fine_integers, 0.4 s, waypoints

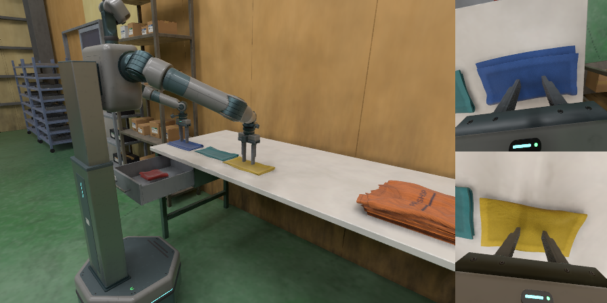R 617 -381 836, 0 0 -100, -2 -100 0, 59. L 627 270 837, 0 0 -100, 0 100 0, 58. Base. Camera -511 -1357 1356, 67 68 -30, 71 -70 -1
61655,-38053,83610,-31407,251,-19,5856,62731,27022,83703,-48,-31376,59,5772,0,0,0

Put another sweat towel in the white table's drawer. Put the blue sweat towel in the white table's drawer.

61655,-38053,82010,-31377,287,-11,5856,62731,27022,82103,-43,-31374,70,5772,41,5,0
